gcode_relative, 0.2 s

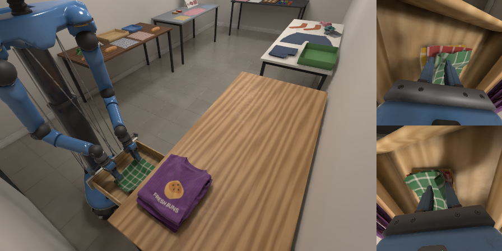R 416 -105 749, 42 4 -91, -91 -1 -42, 31. L 411 70 745, 42 -3 -91, 91 2 42, 28. Base. Camera 1184 -384 1798, -43 59 -68, 83 56 -4

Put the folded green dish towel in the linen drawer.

T1 G91 G1 X-3.7 Y0.4 Z0.9 A0.0 B3.2 C0.0 S32.2
T2 G91 G1 X-3.1 Y0.1 Z2.8 A0.3 B3.4 C0.0 S31.2
